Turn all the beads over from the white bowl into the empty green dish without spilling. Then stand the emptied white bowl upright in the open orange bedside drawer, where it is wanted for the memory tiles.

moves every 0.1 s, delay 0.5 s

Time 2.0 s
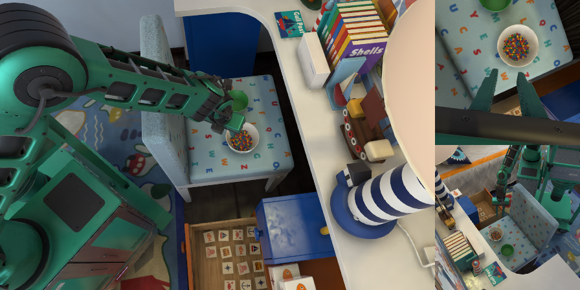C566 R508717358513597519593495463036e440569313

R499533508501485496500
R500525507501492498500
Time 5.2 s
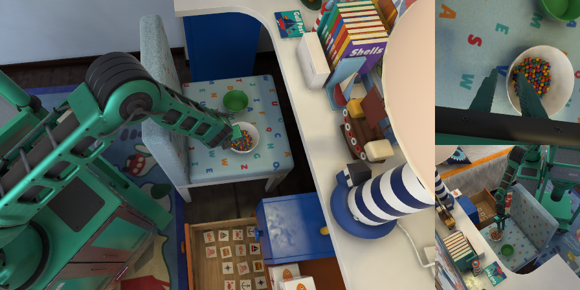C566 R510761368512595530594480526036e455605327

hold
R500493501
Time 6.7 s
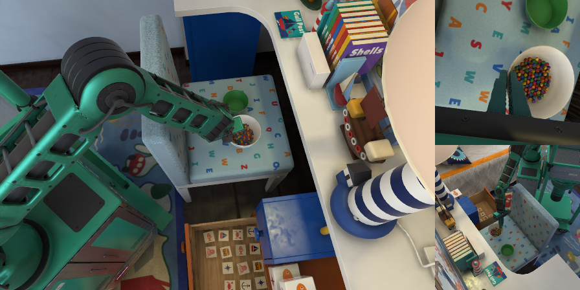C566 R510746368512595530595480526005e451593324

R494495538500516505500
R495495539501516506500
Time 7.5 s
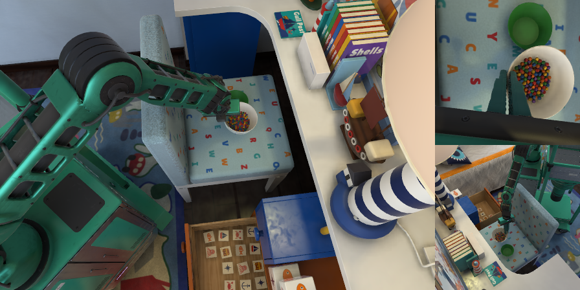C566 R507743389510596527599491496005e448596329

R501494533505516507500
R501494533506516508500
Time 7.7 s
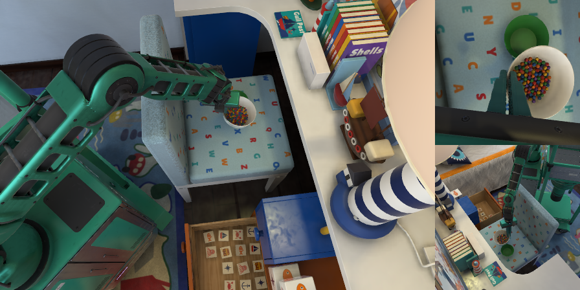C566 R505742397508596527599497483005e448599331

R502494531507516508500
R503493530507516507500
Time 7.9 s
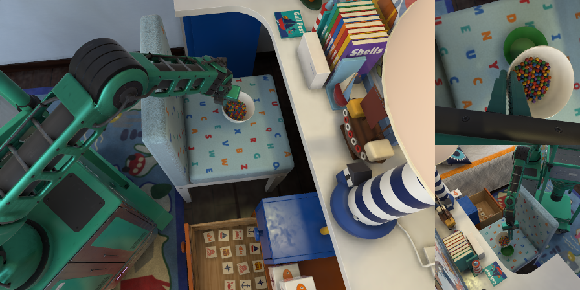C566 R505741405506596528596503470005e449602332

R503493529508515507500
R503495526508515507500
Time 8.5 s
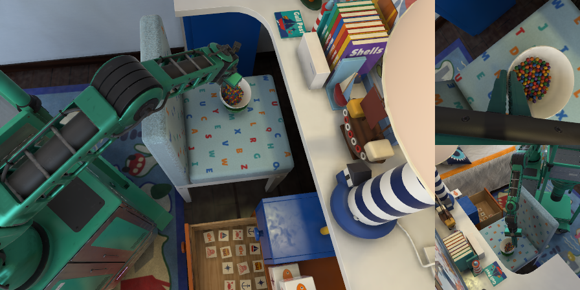C566 R506736427500592540575526439005e455614332

R505495515512513505500
R506494513513513505500
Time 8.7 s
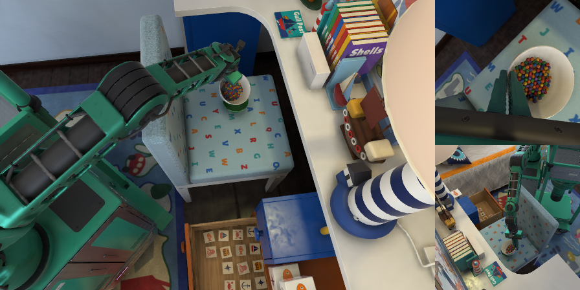C566 R507735431500590544567532434005e456616331

R506494509513513505500
R506493506513512504500
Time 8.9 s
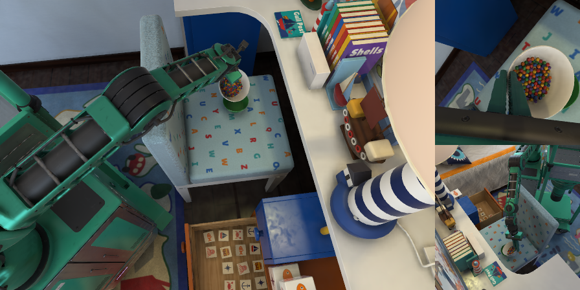C566 R508734436501586550558541430005e458618330

R505493502515511504500
R505492498516509504500
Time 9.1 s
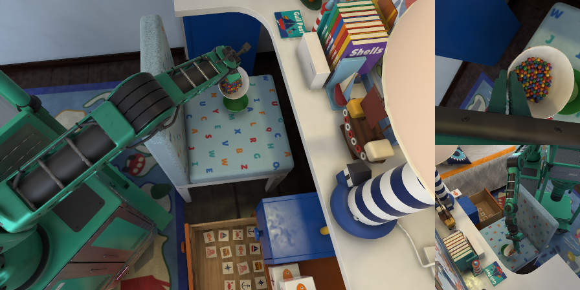C566 R509733440503582557548549427005e460620328

R504494492516506503500
R503494488516503503500
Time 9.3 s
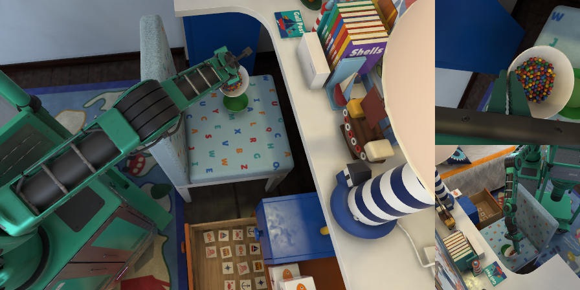C566 R511731443506575566537560429005e464621323

R502495486515501503500
R501496488514500502500e516520471
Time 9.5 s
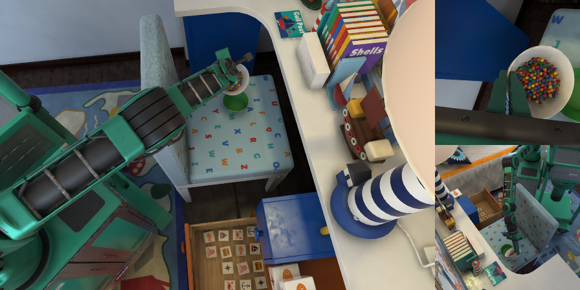C566 R512730443509570571531566431005e465621321

R501498489512500502500
R502499489511499502500
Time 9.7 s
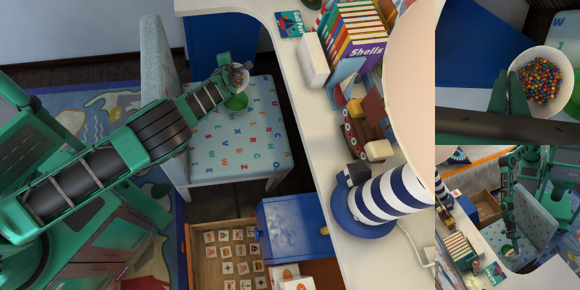C566 R513728442512561578524574438005e469623316

R501499491509499501500
R500500492508500501500
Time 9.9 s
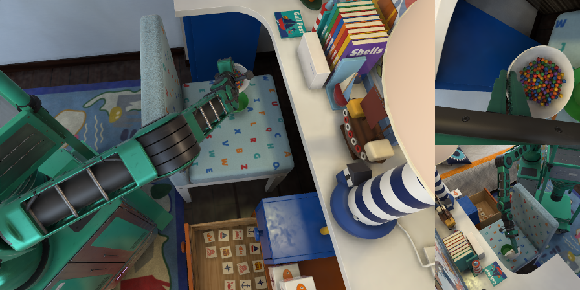C566 R514726439512550586520583448005e475627306

R500499493508500501500
R501499493507500501500
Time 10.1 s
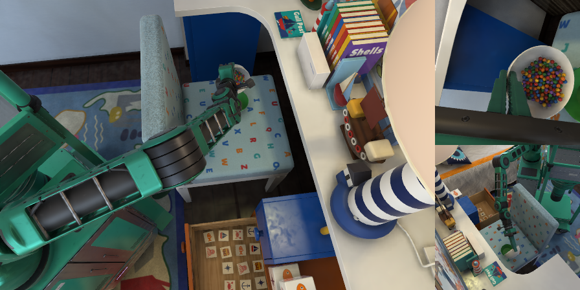C566 R514726437511544589519587455005e476629304

R501498493507500501500
R500498493507500502500
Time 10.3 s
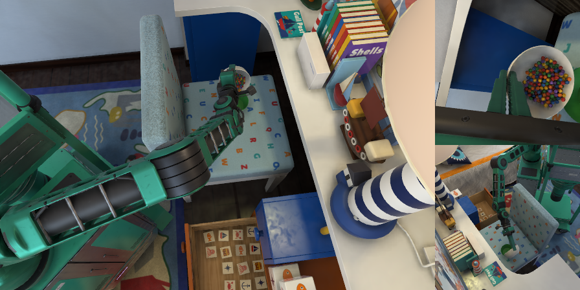C566 R515725434510536593518591462005e479635298

R501498492507500501500
R501499493507499501500
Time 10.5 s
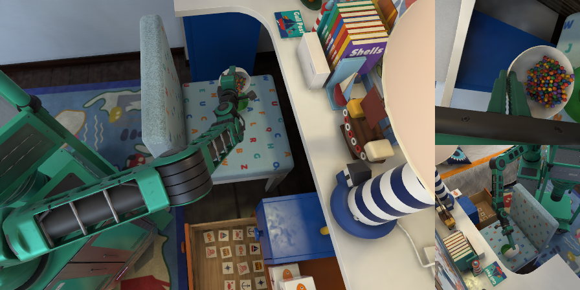C566 R515725433510532594517593466005e480637297

R501499492507500501500
R501499492507500501500
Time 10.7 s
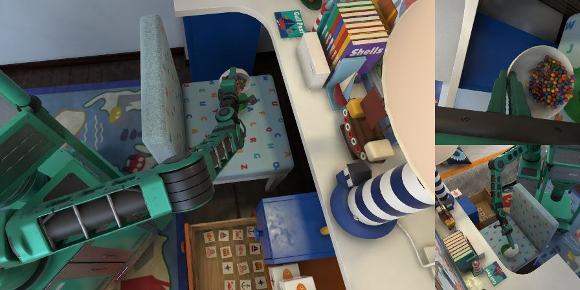C566 R515725431510528596516594471005e481640295

R500499493507500501500
R500500493507500501500
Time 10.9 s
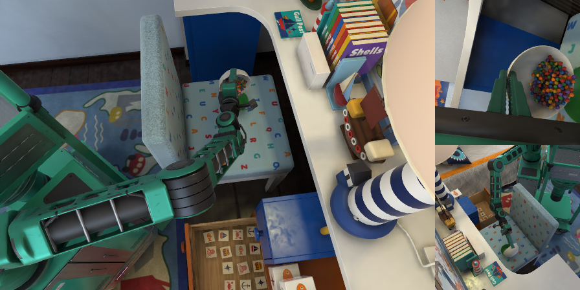C566 R516724429509523597515596476005e482643292

R501499492508500501500
R501500492508500501500
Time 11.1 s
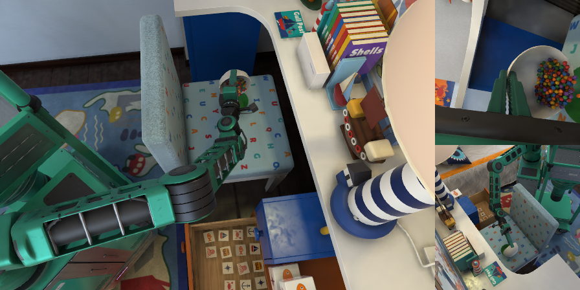C566 R516724427509517598514597482005e482649289

R501500492507500501500
R501499493507500501500
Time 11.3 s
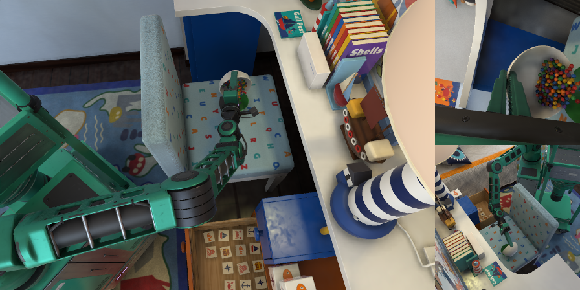C566 R516723426509513599513598486005e483650288

R501500492507500501500
R501500492507500501500
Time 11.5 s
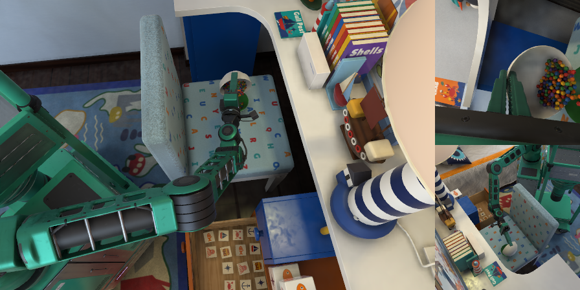C566 R517723424509509599512599490005e483654286

R500501492507500501500
R500502493507500501500
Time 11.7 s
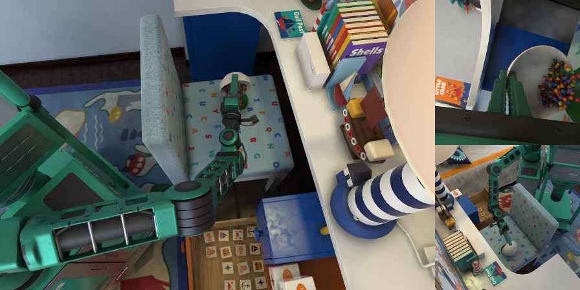C566 R517723423509503600511599496005e482659285

R501501493507500501500
R501501493507500501500
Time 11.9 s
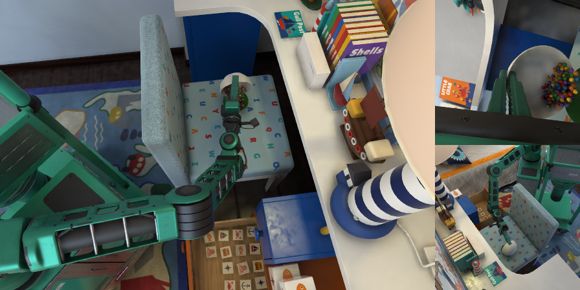C566 R517723421508498600510599501005e482663283

R500501493507500501500
R500502494506500501500
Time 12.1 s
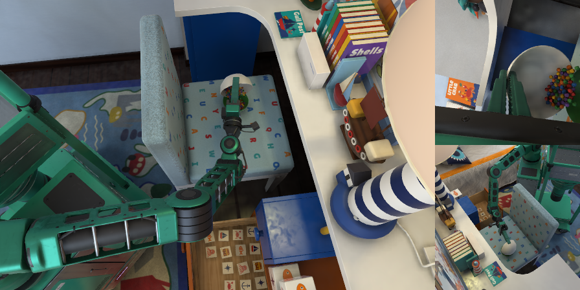C566 R518723419508494599509599506005e481668282

hold
hold
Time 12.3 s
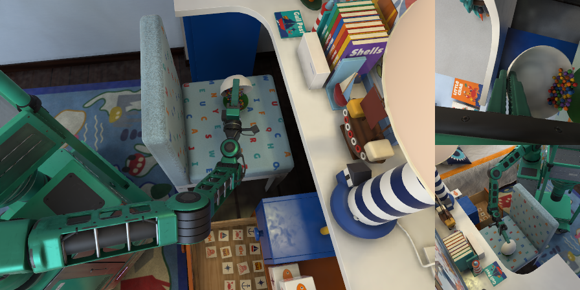C566 R518723417508489599509599511005e480673281

hold
hold
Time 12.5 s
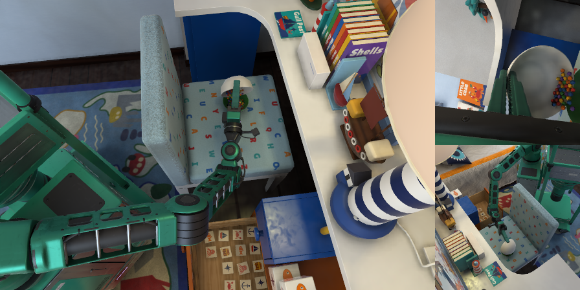C566 R518724416508484598508598516005e479678281

hold
R499500500500500501500
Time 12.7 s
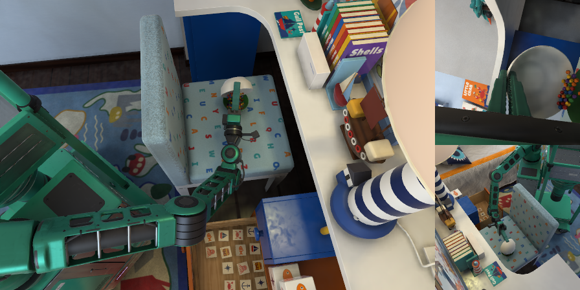C566 R519724415508480598507598519005e478682280

hold
hold
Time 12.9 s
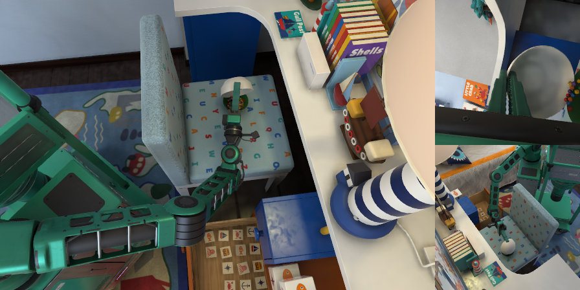C566 R519724415509480598507598519005e477683281

hold
R500494495
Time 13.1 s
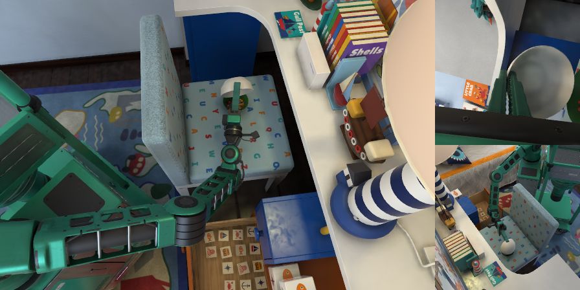C566 R519724415509480598507598519005e477683281

R501489487498501501500
R502488474494502502500
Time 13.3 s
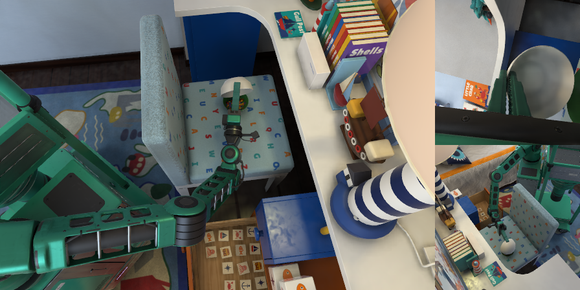C566 R519724415509480598506598519005e477683280

R502490462490502503500
R503496452487503505500
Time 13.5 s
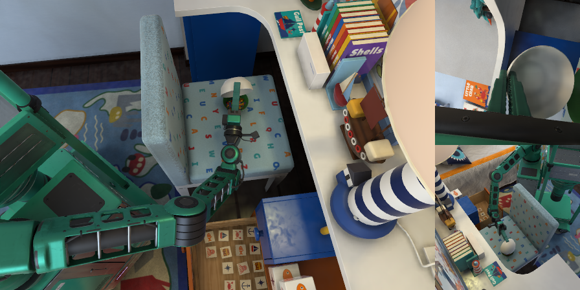C566 R519724415509480598506598519005e477683280

R502503447485503506500
R501509445484504506500
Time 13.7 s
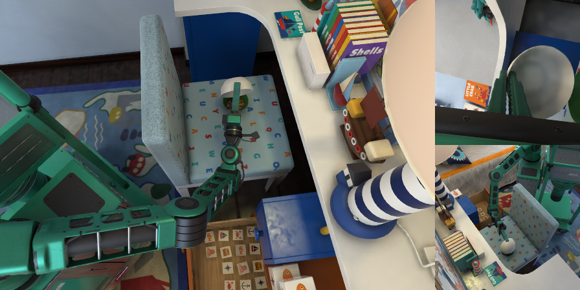C566 R519722413509481598506598519005e478682279

R501511444483505505500
R499514446483505505500
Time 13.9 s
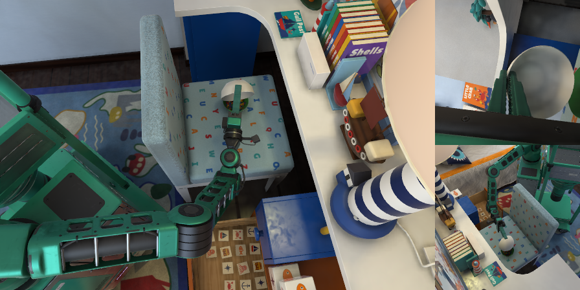C566 R520720406512486598504599514005e482674274

R497516446483505506500e494449477
R496517445482506505500e492451481
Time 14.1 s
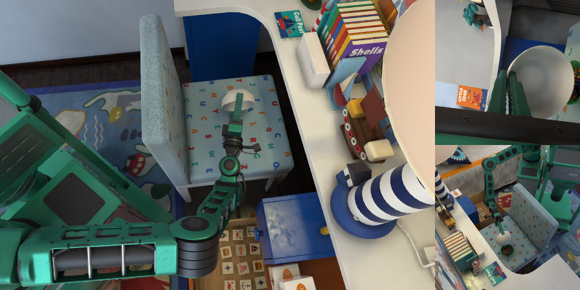C566 R521719396515497599500600503005e485660264

R496518445482506504500e490456483
R495520445483506504500
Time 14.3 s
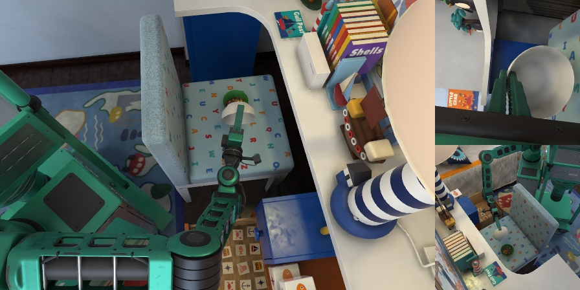C566 R521722380519513597495599488005e487642252

R493521447484507503500
R492522447484508502500
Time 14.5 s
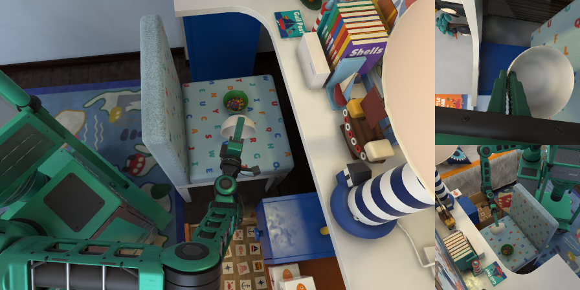C566 R521724372522522595492598479005e486636249

R492523448484507502500
R492525447483507502500
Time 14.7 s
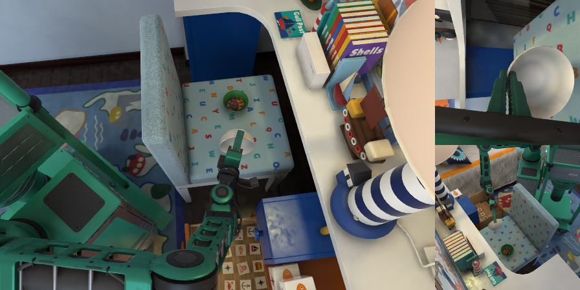C566 R521728359525535590488594467005e485625245

R492527449484508502500
R491528450484508502500
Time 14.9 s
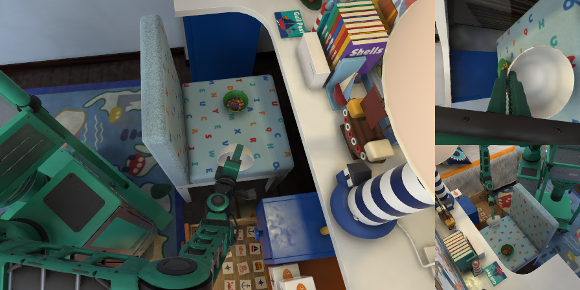C566 R520732347529546584484589457005e482616242

R492530450485508501500
R493532451485508501500
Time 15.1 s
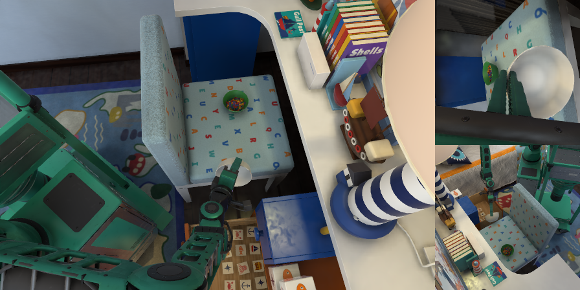C566 R518738332533558574479581445005e479607240

R493534451485508501500
R493535452485509502500e506509514
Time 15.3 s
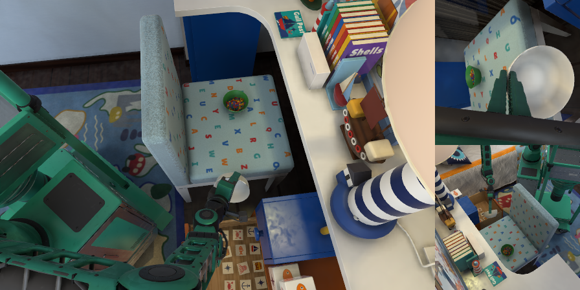C566 R517744321537567565475574438005e478603240

R494537453484509503500e507513518
R496538456484509505500e508516518
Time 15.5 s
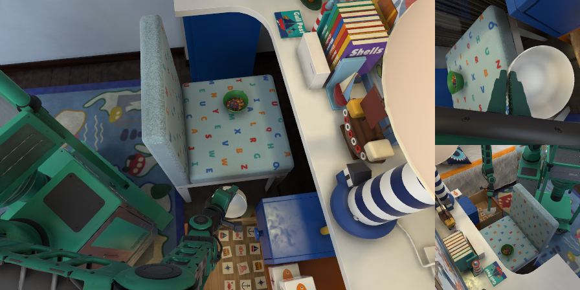C566 R515748313539572557472568433005e478602240

R496540456485509506500e509520519
R497541458485510507500e509524521
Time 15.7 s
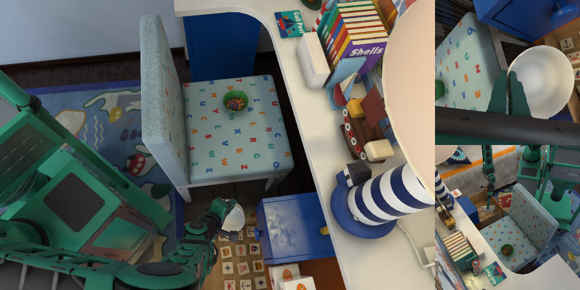C566 R514755302542578547468561428005e478602241

R497541460485510509500e509527522
R498539464486510510500
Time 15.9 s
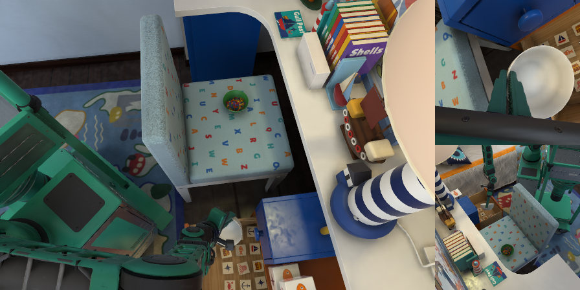C566 R513763291543583535462552424005e479604244

R498540466486509511500
R498542468486509511500
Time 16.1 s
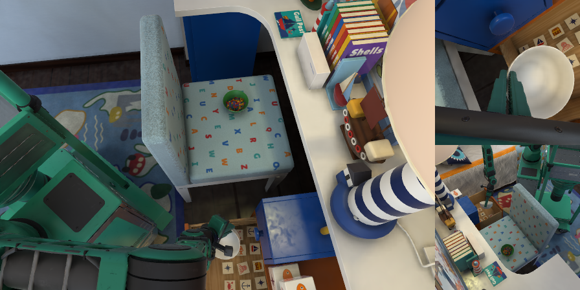C566 R512771282542588523455542421005e480607248

R498544470487509511500
R498547473488509511500
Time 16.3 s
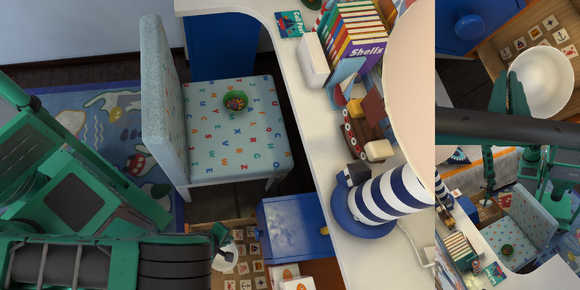C566 R512780273538592511448531421005e482612252

R498550476489509511500
R498549481490507508500
